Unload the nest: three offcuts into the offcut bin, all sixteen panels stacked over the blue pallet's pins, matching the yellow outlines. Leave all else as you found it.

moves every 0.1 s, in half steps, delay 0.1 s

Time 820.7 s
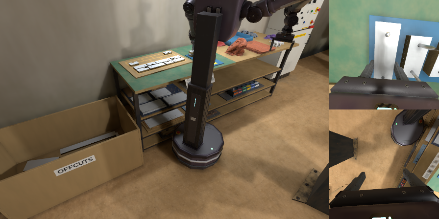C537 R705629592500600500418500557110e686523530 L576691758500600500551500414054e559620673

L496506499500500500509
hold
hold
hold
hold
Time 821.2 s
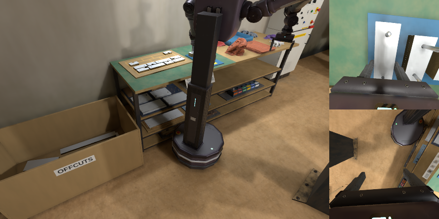C537 R705629592500600500418500557110e686523530 L575692758500600500551500414063e559620673

hold
hold
L498484498
L498464498
L494436499500504500500
L488418500500512500500
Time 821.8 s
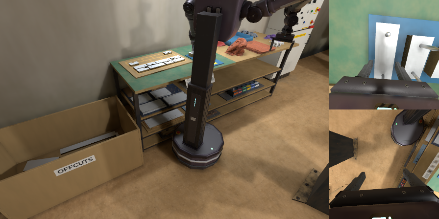C537 R705629593500600500418500557110e686523530 L576687758500600500551500414063e557621673

L469432504500532500500
L451458506498556500500
L436482508498574500500
L430494509500584500500
L428502509500586500500
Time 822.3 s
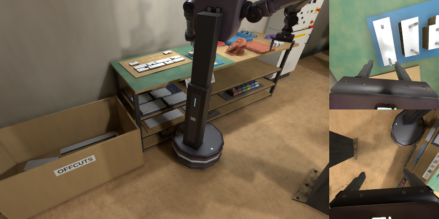C537 R705629592500600500418500557110e686523530 L564674759500600500506500400063e547623672

L428508509500586500500
L428514509500588500500
L428520509500588500500
L428522509500586500500
L430522509500586500500
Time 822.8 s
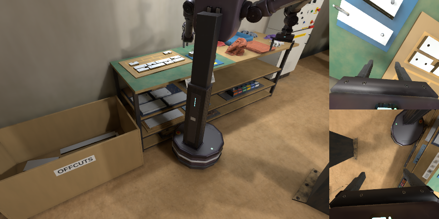C537 R705629592500600500418500557110e686523530 L545678762500600500430500429063e542623672

L430522511500586500500
L430522511500588500500
L428520509500588500500
L428520509500586500500
L428516509500586500500
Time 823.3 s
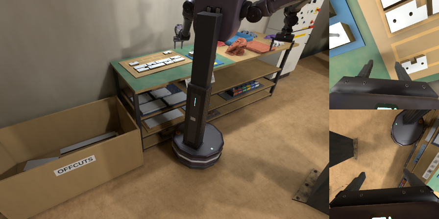C537 R705629593500600500418500557110e686523530 L526684765500600500400500503063e532619677

L430510509500586500500e445462535
L434504507500582500500
L439500506500576498500
L451496504500562498500
L463494503502544500500
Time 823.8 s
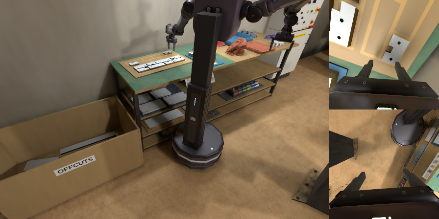C537 R705629593500600500418500557110e686523530 L508687768500600499430501572063e519609686

L478500501502526502500
L490506499500514500500
L498506498500506500500
L498502498
hold
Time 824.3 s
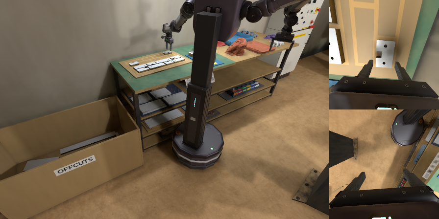C537 R705629593500600500418500557110e686523530 L504688769500600500445500584063e517606687

hold
L500498498
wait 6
L501498496
L503498496
L503498496
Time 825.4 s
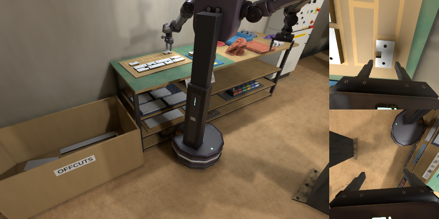C537 R705629593500600500418500557110e686523530 L504688769500600500445500583063e517607687

hold
hold
L501504496
L501512496
L501518496
L500522498
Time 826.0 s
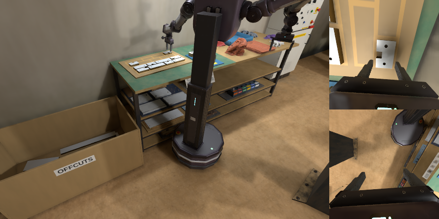C537 R705629593500600500418500557110e686523530 L504690768500600500445500583063e517606688

L500522498
L499518496500500500460
L498512498500500500460
L500506498500500500460
L501502496500500500460
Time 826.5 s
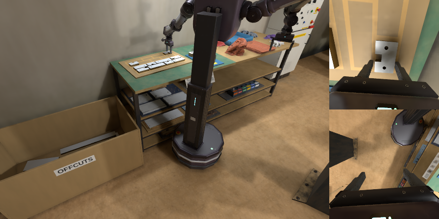C537 R705629593500600500418500557110e686523530 L504696769500600500445500583055e518604690

L501500496500500500490
L501500496500500500490
L501500496500500500490
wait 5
L501484496
L504468497500498500500
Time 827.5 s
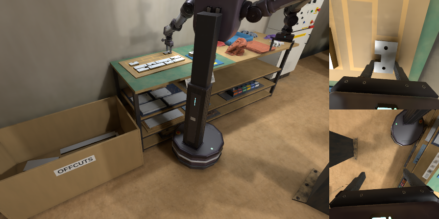C537 R705629593500600500418500557110e686523530 L504695768500600499445500583054e518605689

L512452504502488500500
L527444508500474500500
L548454515500452500500
L572470522500430500500
L584476519500418500500
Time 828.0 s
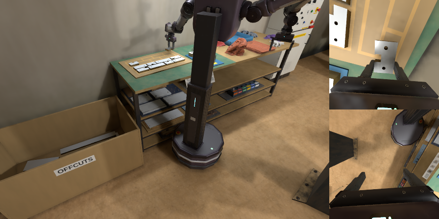C537 R705629593500600500418500557110e686523530 L515684772500600500419500559054e524609687

L587470516500416500500
L586466505500414500500
L585464497502412500500
L584466487502414500500
L586468479500414500500
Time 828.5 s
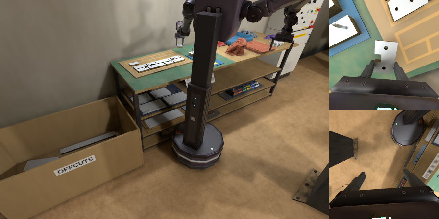C537 R705629593500600500418500557110e686523530 L538675774500600500402500480054e539616683

L589478470500418500500
L592488460500422500500
L592494448500428500500
L587498441500434498500
L581500434500438498500
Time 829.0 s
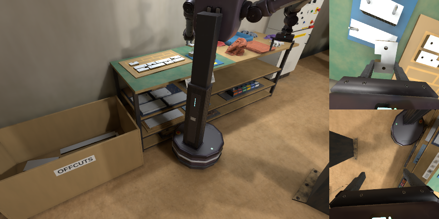C537 R705629593500600500418500557110e686523530 L564672762500600501439500420054e547623672

L578498430498442500500
L573498425498446500500
L569500422500450500500
L565500420500452500500
L564500416500452500500
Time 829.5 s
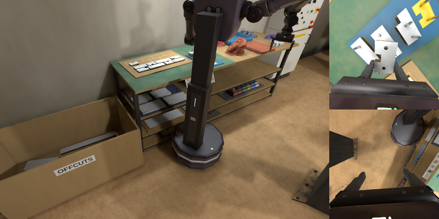C537 R705629592500600500418500557110e686523530 L584672741500600501486500401054e547628661

L560500413498454498500
L556500413498456498500
L554498412500458500500
L552498410500460500500
L548496412498462500500
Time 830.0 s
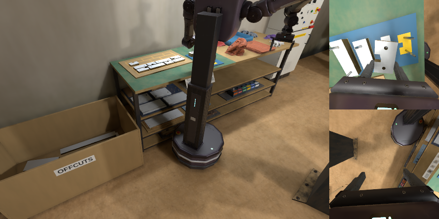C537 R705629592500600500418500557110e686523530 L600672717500600501527501404054e542630655

L546496413498464500500
L536498430500470500500
L527502447500478498500
L514506470498486498500
L504512486498494500500
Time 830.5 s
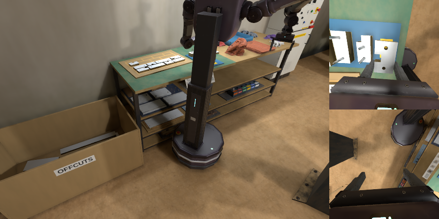C537 R705629592500600500418500557110e686523530 L610672700500600500550500413054e540630655

L501510496500498500500
L498506498
hold
hold
hold
hold
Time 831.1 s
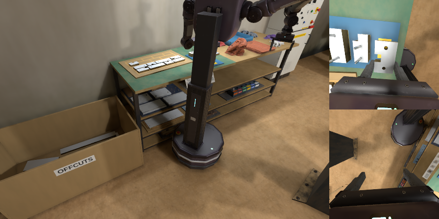C537 R705629592500600500418500557110e686523530 L610674699500600500551500414054e540630654

L498498502
L496500503
hold
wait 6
L498502500500498500500
L498510500
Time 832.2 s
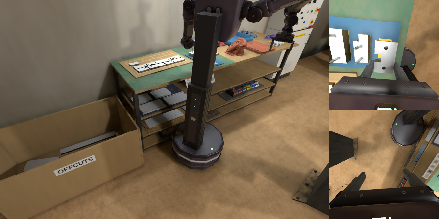C537 R705629592500600500418500557110e686523530 L610674700500600500551500414054e540630654

L496516499
L496520499
L498524500
L498534500
L496542499
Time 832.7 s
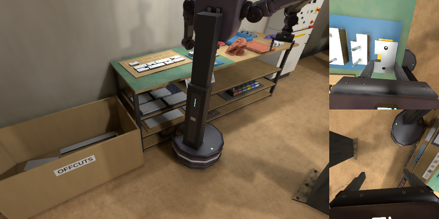C537 R705629592500600500418500557110e686523530 L610680700500600500552500414054e543631649

L496544499
L496546499
L498546500
L498542500
L498530500
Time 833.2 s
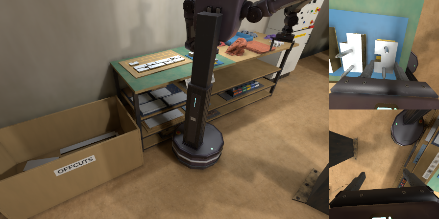C537 R705629592500600500418500557110e686523530 L610693700500600500552500414054e551632640

L496516499500500498510
L496506499500500500509
hold
L498500500
hold
